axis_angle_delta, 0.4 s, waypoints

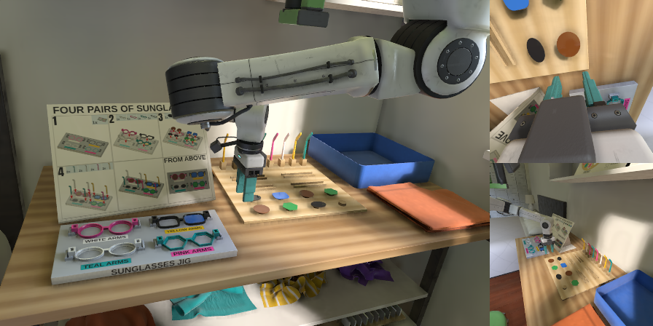R 657 197 76, 1 0 -100, -99 -14 -1, 43. Base. Camera -172 419 508, 90 -23 -37, -21 -97 9

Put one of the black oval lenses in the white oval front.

position: 1.4 -14.5 0.0; rotation: -0.27 0.11 -0.96 1.1
base: 0.0 0.0 0.0
